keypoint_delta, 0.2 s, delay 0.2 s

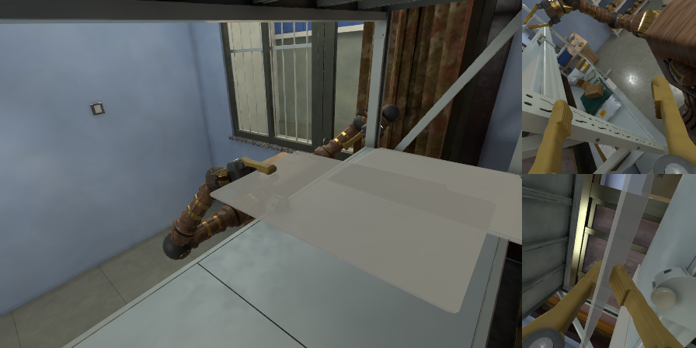R 1 259 551, 69 -31 -65, 22 95 -22, 3. L 331 364 987, -78 39 -49, -35 39 85, 100. Camera 1634, -3 42 91, 100 8 0

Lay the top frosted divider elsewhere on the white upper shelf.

R425507425499501499498492501 L500500501500500499500500499
